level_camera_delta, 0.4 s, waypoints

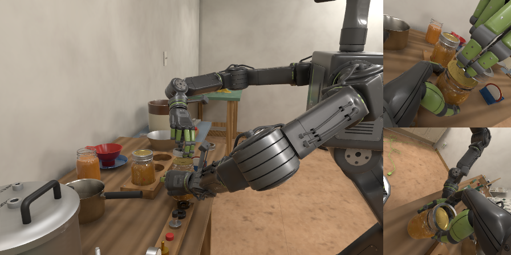R -22 339 909, -9 98 -16, 31 -13 -94, 66, tips 15 5 125, 23 86 125, 6 86 125, -10 43 56, -22 42 51. L -26 436 897, 17 50 85, 98 0 -19, 72, tips 15 -3 125, 23 -90 126, 7 -90 125, -10 -41 57, -22 -41 52. Base. Camera 500, 0 27 96, 100 -1 0

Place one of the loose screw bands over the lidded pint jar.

R501511500493500503485t502536495i498481498m500483496r500500500l500500500 L500500500500500500485t502468497i499515500m500515498r500498499l500500500 B500500500
